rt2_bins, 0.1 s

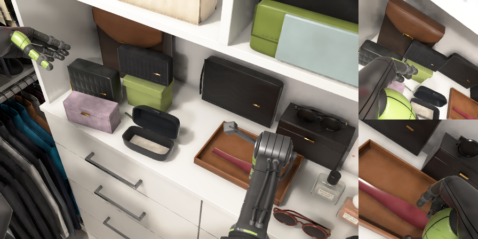R 580 -354 74, -3 14 -99, 100 0 -3, 33, tips 15 14 124, 15 80 126, 6 44 74, -10 40 66, -21 39 59. L 407 114 334, 34 -81 -48, -83 -50 26, 96, tips 15 12 123, 21 -106 124, 4 -106 125, -13 -107 122, -28 -104 102. Camera -7 -484 803, 60 38 -70, 55 -84 1

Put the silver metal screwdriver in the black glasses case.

0 113 119 132 128 128 128 169 128 128 128 128 128 128 128 128 128 128 128 128 128 128 128 128 128 128 128 128 128 0 128 128 128 128 128 128 128 128 128 128 128 128 128 128 128
